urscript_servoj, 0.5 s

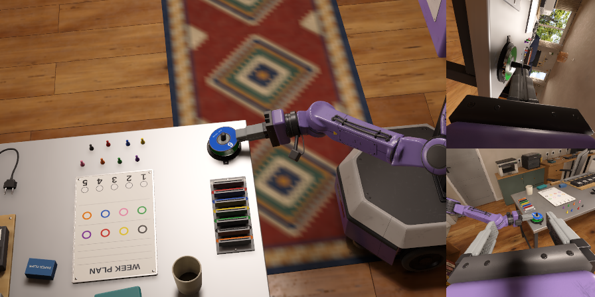R joints 130 58 38 121 34 -25 70, 479 -71 298, 29 92 -26, 95 -29 4, 94. L joints 19 40 129 96 -54 46 170, 612 206 45, 98 -3 -21, 21 -1 98, 1. Torso joints 771. Camera 693 1364 1602, -2 -58 -81, -100 9 -4
servoj([2.2656, 1.0205, 0.6678, 2.1042, 0.5874, -0.4386, 1.2177]) # right
rq_move(0) # right
servoj([0.3362, 0.7011, 2.2497, 1.6736, -0.9496, 0.7960, 2.9673]) # left
rq_move(253) # left
set_torso([0.771])

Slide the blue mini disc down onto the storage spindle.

servoj([0.3275, 0.6824, 2.2470, 1.6369, -0.9931, 0.7777, 3.0108]) # left
rq_move(215) # left
